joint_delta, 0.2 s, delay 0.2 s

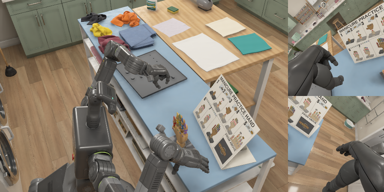R joints 157 69 -87 94 -83 108 -154, 411 -400 323, 0 0 -100, 100 0 0, 96, tips 15 -12 123, 21 106 124, 4 106 125, -13 107 122, -28 104 102. L joints 156 24 -87 97 92 -107 83, 450 82 345, 19 6 -98, -94 -28 -20, 17, tips 15 -24 124, 15 -69 125, 7 -43 74, -10 -40 66, -22 -39 60. Torso joints 145. Base. Camera 145 -986 1296, 14 72 -68, 97 -24 -5

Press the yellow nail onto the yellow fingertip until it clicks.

R500500500501500500501500t500500500 L454378488402509550502490t501492499i500508500m499500500r499500500l500500500 B500500500
